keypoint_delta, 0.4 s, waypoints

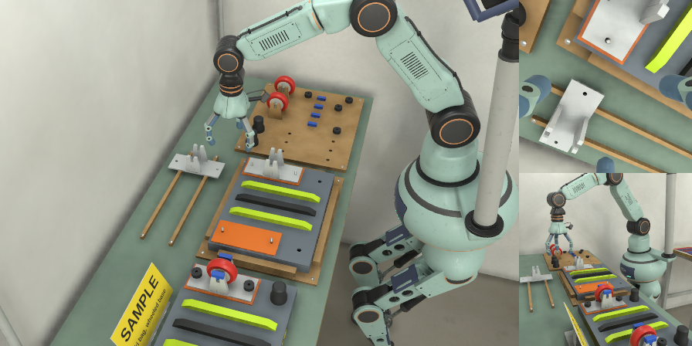R -63 930 1148, 1 100 -1, -27 -1 -96, 99, tips 0 -58 147, 50 29 147, -50 29 147. Base. Camera 1074, 1 68 73, 100 -1 0

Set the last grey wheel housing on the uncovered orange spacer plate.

R389542522501498508496500500t500500500i500500500m500501500 B500500500
